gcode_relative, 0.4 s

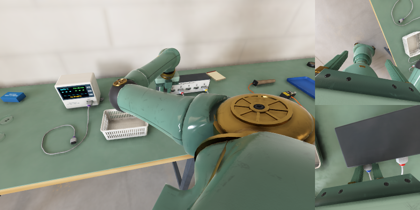R 418 -624 36, 12 -13 -98, -74 -67 0, 24. L 408 7 332, 0 0 -100, 0 -100 0, 110. Camera 138 -73 492, 38 -65 -66, -86 -51 0

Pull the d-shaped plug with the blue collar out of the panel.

T1 G91 G1 X-10.8 Y13.5 Z3.5 A0.0 B0.0 C0.0 S0.0
T2 G91 G1 X-0.1 Y0.6 Z0.0
